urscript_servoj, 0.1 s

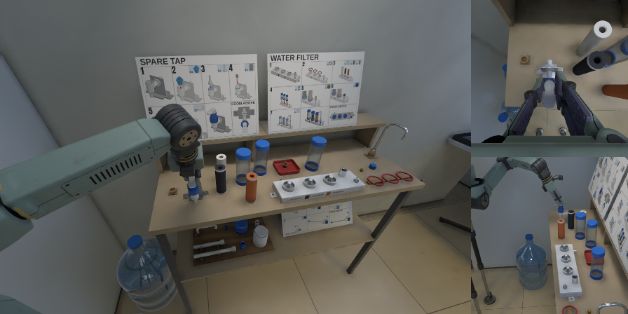R joints -67 108 72 122 88 80 -59, 710 1 139, 46 -1 -89, -3 -100 0, 20. Torso joints 570. Base. Camera 240 -22 518, 80 -20 -57, -25 -97 0
servoj([-1.1640, 1.8895, 1.2522, 2.1379, 1.5399, 1.4015, -1.0289])
rq_move(213)
set_torso([0.570])
set_base([0.000, 0.000, 0.0000])

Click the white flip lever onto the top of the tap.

servoj([-1.1582, 1.8887, 1.2596, 2.1306, 1.5346, 1.4035, -1.0245])
rq_move(254)
set_torso([0.569])
set_base([0.000, 0.000, -0.0001])
